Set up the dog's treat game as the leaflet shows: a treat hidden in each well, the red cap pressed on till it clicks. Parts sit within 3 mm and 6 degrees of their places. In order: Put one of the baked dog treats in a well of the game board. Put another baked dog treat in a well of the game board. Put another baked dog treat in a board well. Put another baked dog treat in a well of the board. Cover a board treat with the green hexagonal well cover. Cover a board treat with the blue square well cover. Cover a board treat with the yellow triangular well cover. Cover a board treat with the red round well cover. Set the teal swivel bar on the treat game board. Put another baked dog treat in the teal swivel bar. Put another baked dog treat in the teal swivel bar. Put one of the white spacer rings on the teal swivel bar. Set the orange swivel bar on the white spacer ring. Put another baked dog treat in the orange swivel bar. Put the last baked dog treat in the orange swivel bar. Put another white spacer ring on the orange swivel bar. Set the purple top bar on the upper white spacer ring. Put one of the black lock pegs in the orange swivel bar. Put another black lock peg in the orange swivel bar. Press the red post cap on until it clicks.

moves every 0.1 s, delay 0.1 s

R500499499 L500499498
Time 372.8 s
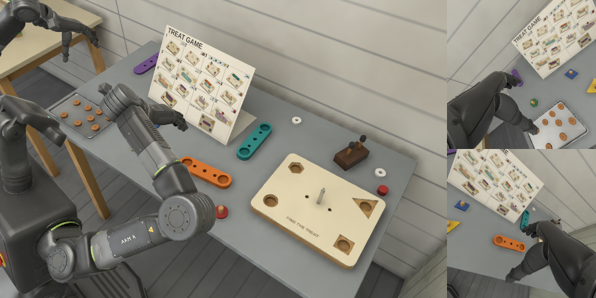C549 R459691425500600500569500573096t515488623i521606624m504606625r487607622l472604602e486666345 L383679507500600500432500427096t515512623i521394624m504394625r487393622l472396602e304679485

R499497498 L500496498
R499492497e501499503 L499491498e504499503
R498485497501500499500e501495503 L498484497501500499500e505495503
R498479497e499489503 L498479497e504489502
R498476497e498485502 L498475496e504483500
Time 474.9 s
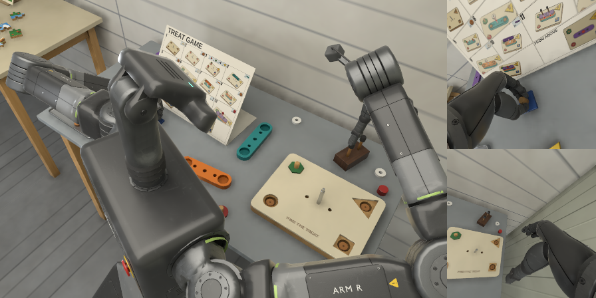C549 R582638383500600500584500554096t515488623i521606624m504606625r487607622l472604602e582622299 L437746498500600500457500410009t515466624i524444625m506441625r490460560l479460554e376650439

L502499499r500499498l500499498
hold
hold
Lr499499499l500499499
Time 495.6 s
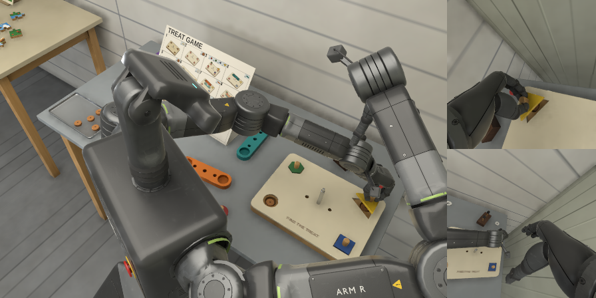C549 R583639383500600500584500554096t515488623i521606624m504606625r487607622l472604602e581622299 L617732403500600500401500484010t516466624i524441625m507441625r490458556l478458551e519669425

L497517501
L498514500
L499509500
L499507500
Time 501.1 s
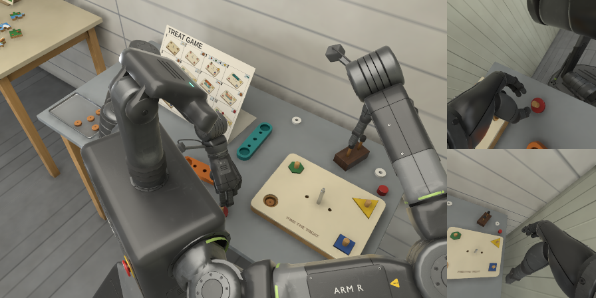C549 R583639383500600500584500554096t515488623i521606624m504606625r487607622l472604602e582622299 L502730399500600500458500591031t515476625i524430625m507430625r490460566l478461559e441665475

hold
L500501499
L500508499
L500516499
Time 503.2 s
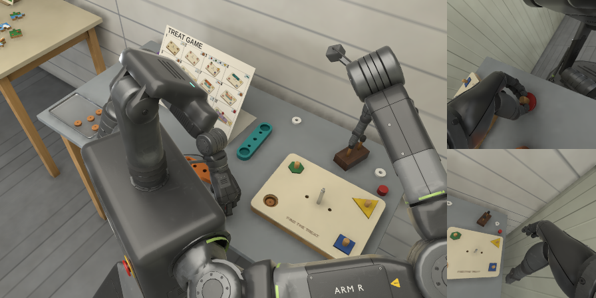C549 R583639383500600500584500554096t515488623i521606624m504606625r487607622l472604602e582622299 L502746399500600500458500591014t515467625i524439625m507438625r490460566l478461559e444671474

Lt500499500i500501500m499500500
Lt501494498i499502499m499501499r500500499
Lt501490496i499504498m499503498r500500497l501500497
Lm500504498
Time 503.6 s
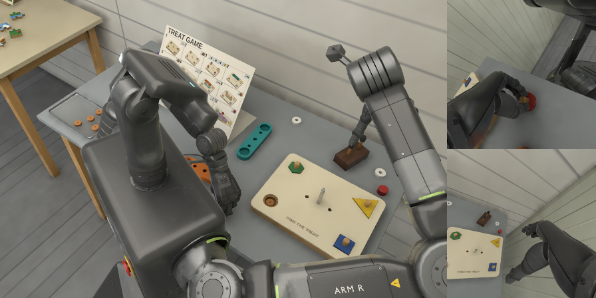C549 R583639383500600500584500554096t515488623i521606624m504606625r487607622l472604602e582622299 L502746399500600500458500591011t515466625i524440626m506440625r490460566l478461559e444671474

Li499506498m500504498r500500497
Li499507498m500504499r500500497l501499497
hold
Lr500500497
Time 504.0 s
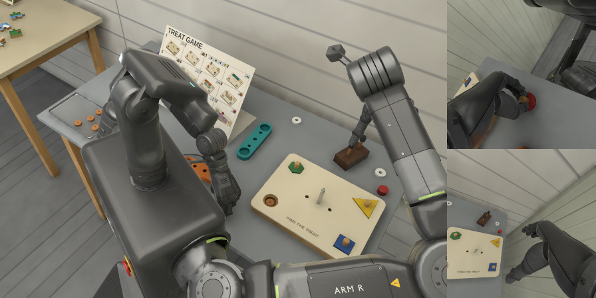C549 R583639383500600500584500554096t515488623i521606624m504606625r487607622l472604602e582622299 L502746399500600500458500591009t515465624i524440625m506441625r491460562l479460555e444671474

Lr500500497l500500498
hold
Lr499499497l500500498
hold
L499499499
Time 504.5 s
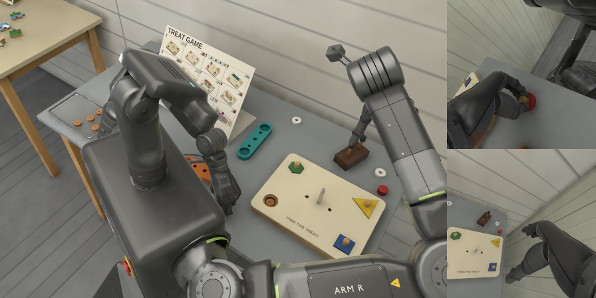C549 R583639383500600500584500554096t515488623i521606624m504606625r487607622l472604602e582622299 L502746399500600500458500591009t515465624i524440625m506441625r490459558l479460552e444671474

L498499499r500499499l500499499
hold
hold
L500499499r500499499l500499499
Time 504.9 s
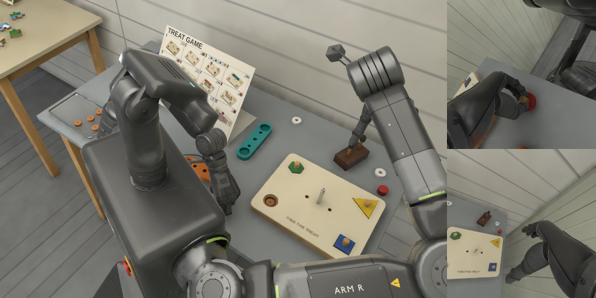C549 R583639383500600500584500554096t515488623i521606624m504606625r487607622l472604602e582622299 L502746399500600500458500591009t515465624i524440625m506441625r490458557l479459551e443671474

hold
L500495499
L500488499
L505480500500498500500
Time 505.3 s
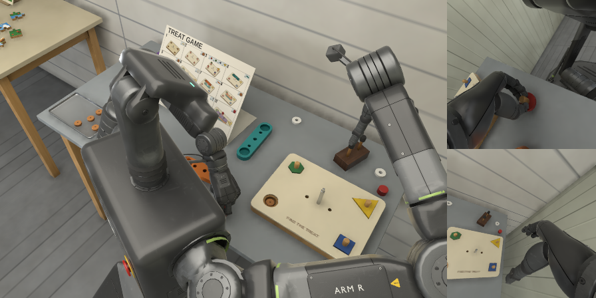C549 R583639383500600500584500554096t515488623i521606624m504606625r487607622l472604602e582622299 L502745399500600500458500591009t515465624i524440625m506441625r490458556l478458550e443671474

L514475502500494500500
L526474504499489500500
L535477505499484500500
L540481506499482500500
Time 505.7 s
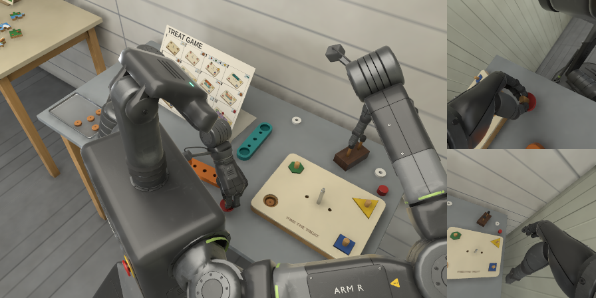C549 R583639383500600500584500554096t515488623i521606624m504606625r487607622l472604602e582622299 L509736400500600499449501586009t515465624i524440625m506441625r490458556l478458550e444668474

L541485507499481499500
L541488507500481499500
L540490506500481500500e523501498
L539492506499482500500e523501497
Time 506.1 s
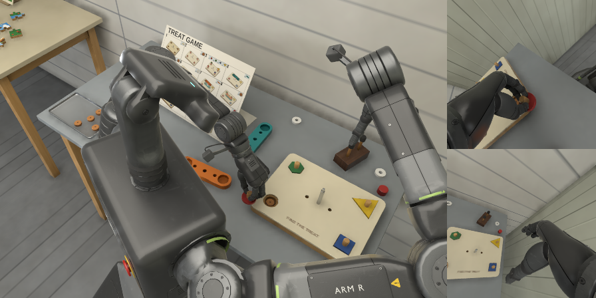C549 R583639383500600500584500554096t515488623i521606624m504606625r487607622l472604602e582622299 L526731404500600499428501569009t515465624i524440625m506441625r490458556l478458550e452669474

L537495506499483499500
L530501505500487499500
L519508503500491499500
L509510501
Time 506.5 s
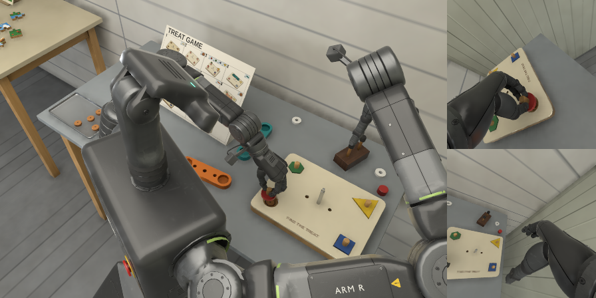C549 R583639383500600500584500554096t515488623i521606624m504606625r487607622l472604602e582622299 L539730406501600497415502553009t515465624i524440625m506441625r490458556l478458550e461670473

L503506500500498499500
hold
Lt500492499i498507498r500499500
hold
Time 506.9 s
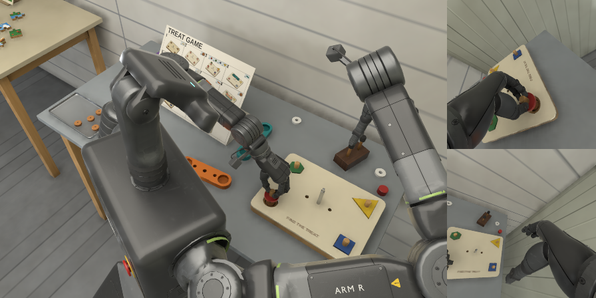C549 R583639383500600500584500554096t515488623i521606624m504606625r487607622l472604602e582622299 L541732406501600497414503550009t515465624i524440625m506441625r490458556l478458550e462672472

L499500499
L499508500
L499516500
L499517500
